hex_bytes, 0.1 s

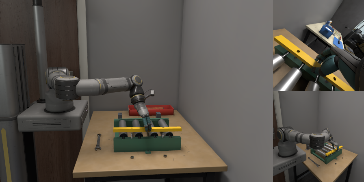R 53 359 911, 21 98 2, 10 0 -100, 16, tips 13 25 104, 20 54 105, 5 54 105. Base. Camera 465, 0 21 98, 100 -1 0

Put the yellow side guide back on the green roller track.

8027FE81080D80F803FAC800800800800800800800800800800800800
